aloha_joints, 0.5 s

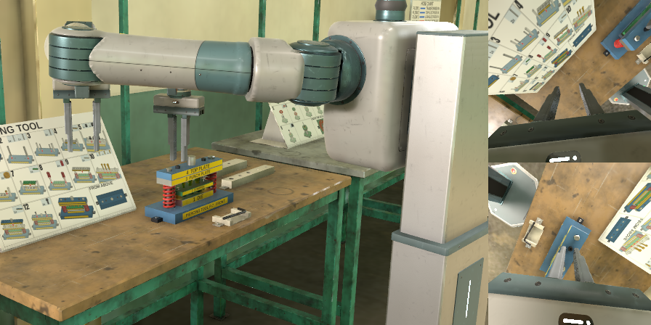R joints 82 1 -82 78 -100 96 137, 615 104 165, 0 0 -100, 88 48 0, 20. L joints 96 54 -92 92 93 -92 8, 639 385 230, 0 0 -100, -51 -86 0, 49. Torso joints 736. Base. Camera -672 1211 579, 66 -71 -24, -72 -69 3
[1.669, 0.937, -1.608, 1.609, 1.622, -1.608, 0.133, 0.38, 1.434, 0.021, -1.431, 1.365, -1.742, 1.672, 2.398, 0.16, 0.736, 0.000, 0.000, 0.000]

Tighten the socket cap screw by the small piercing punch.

[1.674, 0.935, -1.623, 1.606, 1.628, -1.600, 0.755, 0.38, 1.478, 0.079, -1.479, 1.556, -1.748, 1.641, 1.706, 0.16, 0.737, 0.000, 0.000, 0.000]
